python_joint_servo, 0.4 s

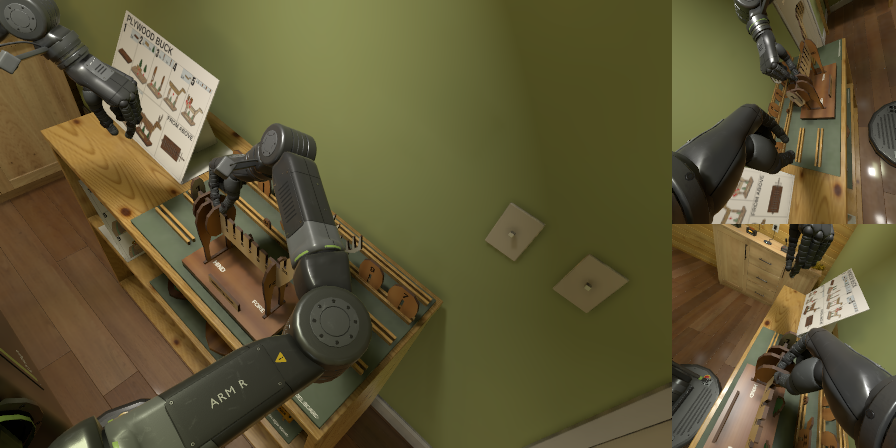R joints 85 12 -80 74 114 -69 -26, 438 90 1088, -27 3 -96, 4 100 2, 0, tips 15 37 124, 16 56 126, 7 44 65, -10 42 58, -22 41 52. L joints 88 82 -70 114 111 -71 -22, 377 311 1152, 0 0 -100, -57 82 0, 5, tips 15 -32 125, 15 -61 125, 7 -43 74, -10 -40 66, -21 -39 59. Torso joints 378. Base. Camera 145 -382 1703, 54 36 -76, 68 -72 14
right.servo_j([1.491, 0.218, -1.405, 1.285, 1.986, -1.204, -0.455])
right.gripper.move(0.000)
right.move_thumb(0.015, 0.037, 0.124)
right.move_index(0.016, 0.056, 0.126)
right.move_middle(0.007, 0.044, 0.065)
right.move_ring(-0.010, 0.042, 0.058)
right.move_little(-0.022, 0.041, 0.052)
left.servo_j([1.533, 1.434, -1.228, 1.998, 1.932, -1.248, -0.388])
left.gripper.move(0.005)
left.move_thumb(0.015, -0.032, 0.125)
left.move_index(0.015, -0.061, 0.125)
left.move_middle(0.007, -0.043, 0.074)
left.move_ring(-0.010, -0.040, 0.066)
left.move_little(-0.021, -0.039, 0.059)
torso.move(0.378)
base.move(0.000, 0.000, 0.000)

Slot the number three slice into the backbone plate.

right.gripper.move(0.003)
right.move_thumb(0.015, 0.033, 0.124)
right.move_index(0.015, 0.059, 0.126)
right.move_middle(0.007, 0.044, 0.067)
right.move_ring(-0.010, 0.042, 0.060)
right.move_little(-0.022, 0.040, 0.054)
left.move_thumb(0.015, -0.032, 0.124)
left.move_ring(-0.010, -0.040, 0.065)
